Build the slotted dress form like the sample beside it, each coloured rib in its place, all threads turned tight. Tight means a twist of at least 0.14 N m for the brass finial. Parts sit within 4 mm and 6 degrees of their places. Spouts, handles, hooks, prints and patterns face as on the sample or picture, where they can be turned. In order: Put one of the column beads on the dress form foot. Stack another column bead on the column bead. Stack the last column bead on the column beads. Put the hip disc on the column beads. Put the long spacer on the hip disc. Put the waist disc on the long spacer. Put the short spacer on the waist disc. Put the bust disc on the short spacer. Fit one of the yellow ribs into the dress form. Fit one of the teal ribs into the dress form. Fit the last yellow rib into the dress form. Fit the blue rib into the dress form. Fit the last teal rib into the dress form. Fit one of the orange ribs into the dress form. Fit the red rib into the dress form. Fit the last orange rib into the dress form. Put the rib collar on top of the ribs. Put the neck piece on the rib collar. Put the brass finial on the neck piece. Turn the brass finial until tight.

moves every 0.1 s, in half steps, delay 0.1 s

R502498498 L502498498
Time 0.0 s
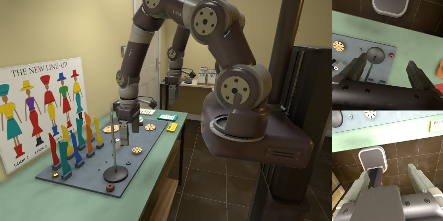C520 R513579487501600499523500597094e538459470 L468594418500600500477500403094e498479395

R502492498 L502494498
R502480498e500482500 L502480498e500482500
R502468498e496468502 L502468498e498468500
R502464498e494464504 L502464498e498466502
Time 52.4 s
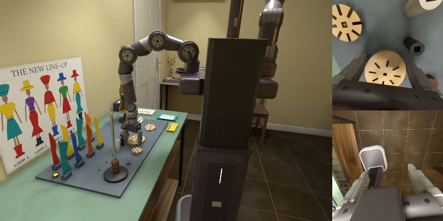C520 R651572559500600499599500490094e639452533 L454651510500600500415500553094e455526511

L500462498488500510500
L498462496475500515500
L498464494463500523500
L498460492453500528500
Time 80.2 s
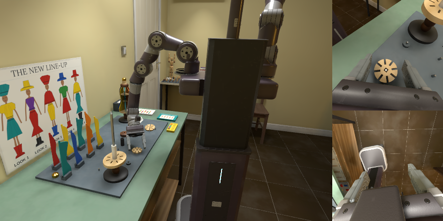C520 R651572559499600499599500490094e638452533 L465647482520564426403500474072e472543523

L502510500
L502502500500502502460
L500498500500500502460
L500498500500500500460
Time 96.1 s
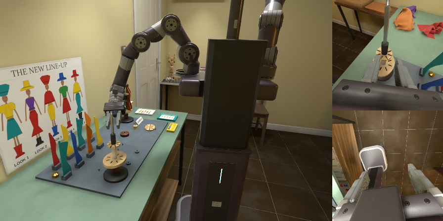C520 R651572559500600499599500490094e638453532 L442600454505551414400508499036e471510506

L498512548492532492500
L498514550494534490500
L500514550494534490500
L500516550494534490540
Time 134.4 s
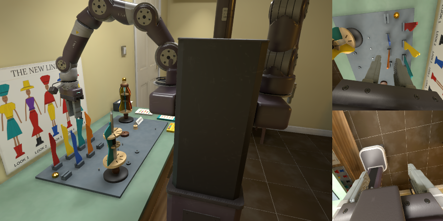C520 R633572473499600499596500473094e614454446 L398589459501600500413501549032e443480454

L450524542500468502500
L455526536500478502500
L457530534502488502500
L463528529
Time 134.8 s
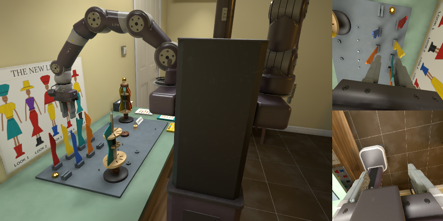C520 R633572473499600499596500473094e614454446 L387595468501600499404501529032e436491459

L475524519
L486516510
hold
L500500500
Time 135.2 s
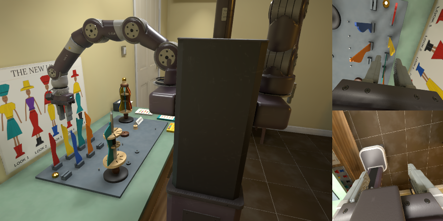C520 R633572473499600499596500473094e615454446 L381600472501600500404501527032e433499462

L504498500500498500500
L502498500
hold
hold
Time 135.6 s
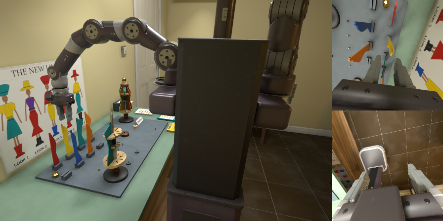C520 R633572473499600499596500473094e615454446 L380600473500600500404500526032e433499462

L500510496500502500500
L498522494
L498534496
L498540498500500502500
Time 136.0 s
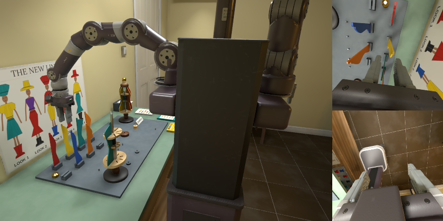C520 R633572473499600499596500473094e615454446 L380603472501600500404501527032e432502462

L500538498
L502528498500500502468
L504514498
hold
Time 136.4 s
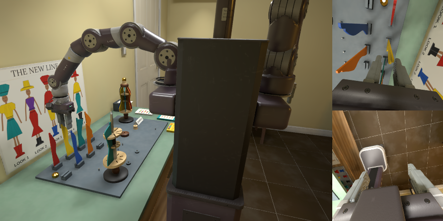C520 R633572473499600499596500473094e615454446 L379611472500600500404500527015e431508462

hold
hold
hold
L502488500
L502474500
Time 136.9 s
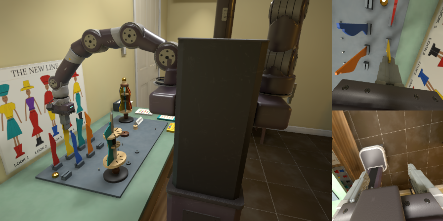C520 R633572473499600499596500473094e615454446 L380611472499600500404500527003e431508462

L508458498500494500500
L516450497500486500500
L530446493500472500500
L542446487500458498500
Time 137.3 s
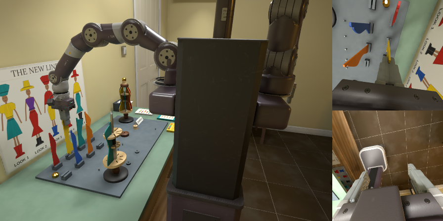C520 R633572473499600499596500473094e615454446 L381604471499600500403499522003e433501462

L549446484500450498500
L553446482500448498500
L553446478500448498500
L555446474500446498500
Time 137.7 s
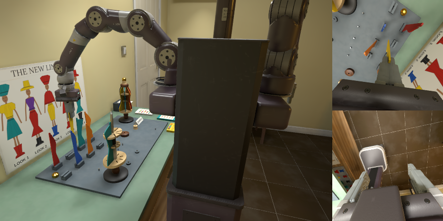C520 R633572473499600499596500473094e615454446 L390593469499600500401499489003e439487460

L557444468500442498500
L559442462498440498500
L557442460498440498500
L558444458500440498500
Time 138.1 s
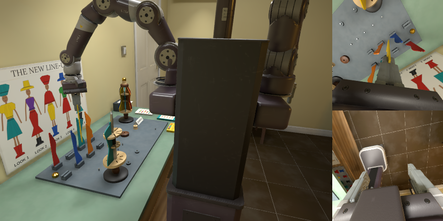C520 R633572473499600499596500473094e614454446 L402582462499600500414499450003e448473456

L558442452500434500500
L560436444500428500500
L562430436500422498500
L562426432500418498500
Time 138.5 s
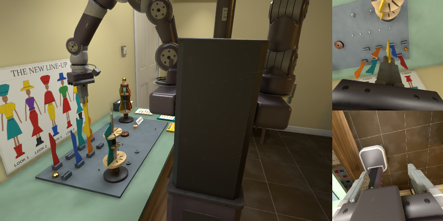C520 R633572473500600499596500473094e614454446 L414569453498600500447499415003e461461450

L561424428498418498500
L559424430498420498500
L550434442500430498500
L542450455500442498500
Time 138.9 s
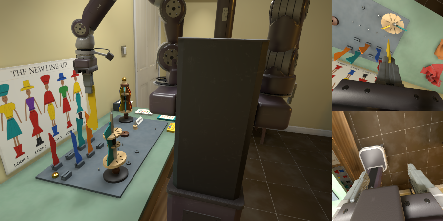C520 R633572473499600499596500473094e614454446 L427554438498600500503500400003e479450444

L533468469498458498500
L527484481498472498500
L522500495500478498500
L520514503500478498500
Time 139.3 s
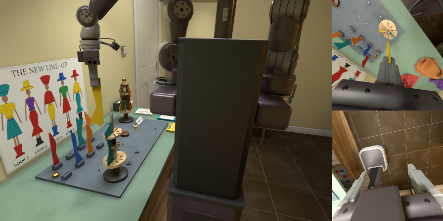C520 R633573473499600499596500473094e614454446 L435547431499600500535500406003e488447443

L516522509500478500500
L512522508500482500500
L508512506500490500500
L504502502500496500500
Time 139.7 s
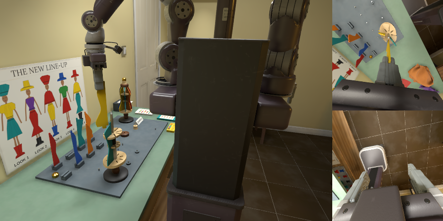C520 R633572473499600499596500473094e614454446 L439551432500600500549500413003e489447443

hold
L500498500
L500502500
L498510502
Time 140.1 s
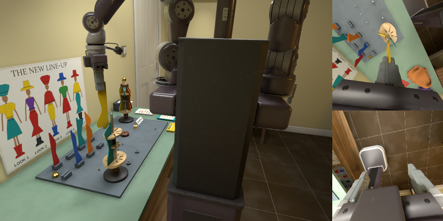C520 R633573473499600499596500473094e614454446 L439551433500600500551500414003e489447443

L496516502500502498500
L496520502
Re500500498 L496520500502502500500e476500495
L498518500
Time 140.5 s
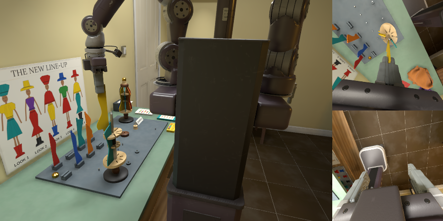C520 R633573473499600499596500473094e614454446 L438554433501600500550500413003e486449443

L500516500
L502522500
L502530500
L500544500
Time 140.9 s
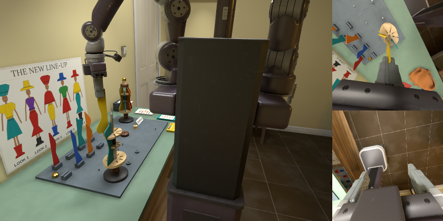C520 R633573473499600499596500473094e614454446 L438559433501600501549500413003e482449442

L500554500
L500550500
L500544502
L502550502
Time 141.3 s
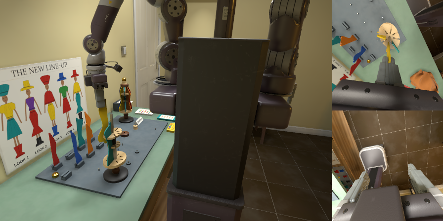C520 R633572473499600499596500473094e614454446 L438569433501600501549500413003e474454440

L504560500
L504566500
L502564502
L502550502
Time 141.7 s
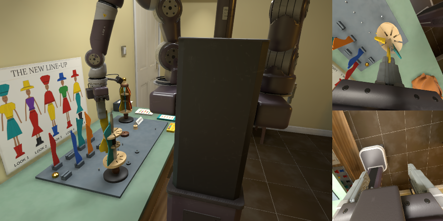C520 R633573473499600499596501473094e614454446 L438582433501600501549500413003e465461438

L502534500
L502522500
L502516500
L502510500
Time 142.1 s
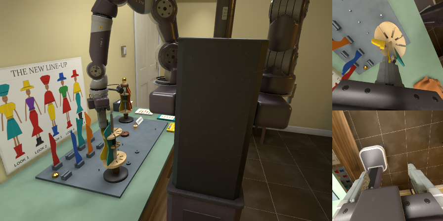C520 R633572473499600499596500473094e614454446 L438591433501600501549500413003e459468437

hold
hold
L502498500500500500510
L502498500500500500507
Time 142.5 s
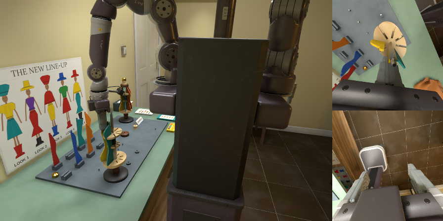C520 R633572473499600499596500473094e614454446 L438592433500600501549500413003e458469437

L502496500
L500488500
L500476500
L500456502
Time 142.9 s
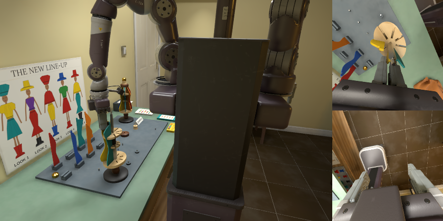C520 R633572473499600499596500473094e614454446 L438591433500600501549500413010e459468437

L498444502500498500500
L490456508500492500500
L478478513500486500500
L457506525500476500500
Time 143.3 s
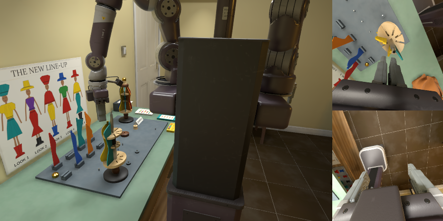C520 R633573473499600499596500473094e614454446 L437582434500600501552501414010e465461439

L441528534500466500522
L424542545500456500500
L412548551500450500500
L406552555500446500500
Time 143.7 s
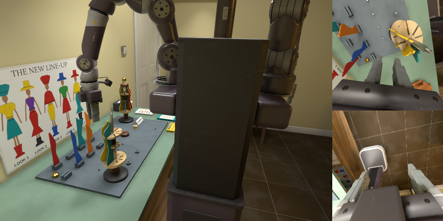C520 R633572473499600499596501473094e614454446 L425586440500600500570500429032e456467443

L408552555500446502500
L420544549500452504500
L435536540500460502500
L455524526500472502500
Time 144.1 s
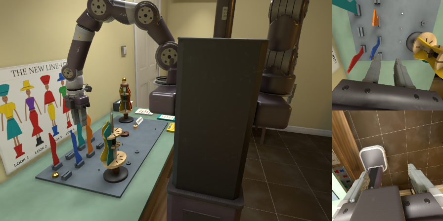C520 R633572473499600499596500473094e614454446 L406597451501600500592499460032e443481450

L473514515500484504500
L490506508
L498500502502498502500
hold
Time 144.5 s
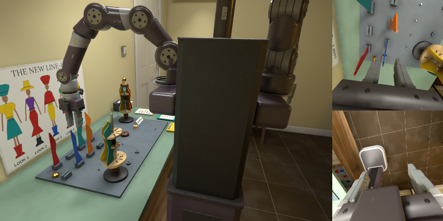C520 R633572473499600499596500473094e614454446 L399601455500600499596500473032e439487453

L500498498500500500500
hold
hold
Re494506492 L502510498
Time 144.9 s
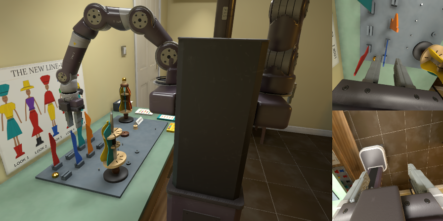C520 R633572473499600499596500473094e614454446 L398601455500600500596500474032e439487452

L502522496
L502534494
L502540496
L504540498
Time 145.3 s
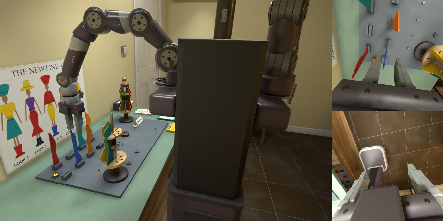C520 R633572473499600499596500473094e614455445 L398605455500600500596500473032e437491452

L502528500500498502468
L502514500
hold
hold
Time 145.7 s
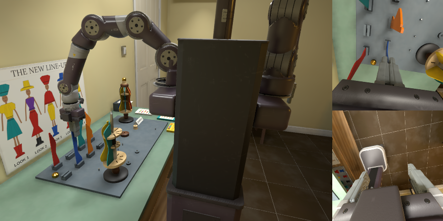C520 R633572473499600499596500473094e614455445 L398612454500600500597500474003e436496452

hold
hold
L502486500
L502472498
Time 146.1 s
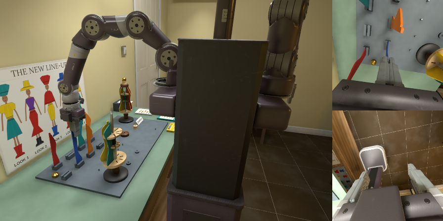C520 R633572473499600499596500473094e614455445 L398612454500600500597500474003e436496452

L508456496500494500500
L516444495500482500500
L530432491500462498500
L545422486500444498500
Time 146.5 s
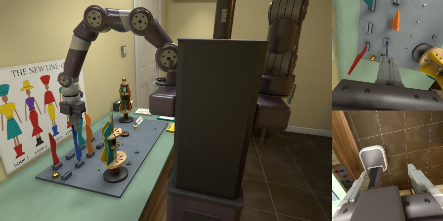C520 R633572473499600499596500473094e614455445 L400602454499600500599501483003e439489452

L559410480500428498500
L567398478500418498500
L571392476500412498500
L573392477500410498500
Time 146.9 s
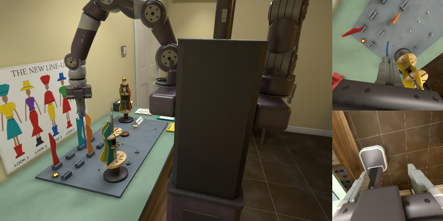C520 R633572473500600499596500473094e614455445 L413582450499600500593501536003e451471449

L573392475500410498500
L569396474498414498500
L563410474498424496500
L555428476500436496500
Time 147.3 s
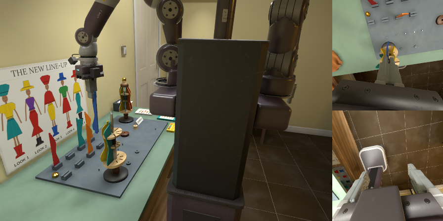C520 R633573473499600499596500473094e614455445 L428560445498600500553501585003e473454446

Re500500498 L543448481500456498500e556470496
Re500500496 L533466485500476498500e536476497
L524488489500490498500
L518504493
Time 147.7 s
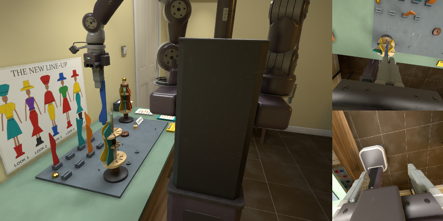C520 R633572473499600499596500473094e613455445 L437551441499600501528500596003e486447445

L510504496
L504500498
hold
hold
L498510500498500498500
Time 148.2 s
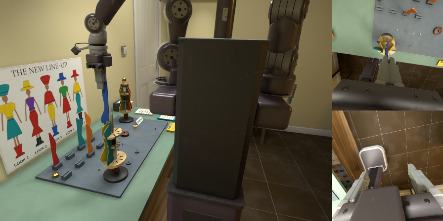C520 R633573473499600499596500473094e613455445 L438552440500600500528500596003e488447445

L494520502
L492524504498500498500
L492524502498502496500
L496520502
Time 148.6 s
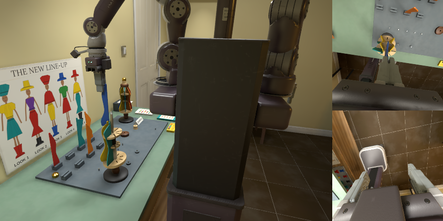C520 R633573473499600499596501473094e613455445 L437555441501600499527500596003e484448445

L500516500
L502520500
L502530500500502502500
L500544500
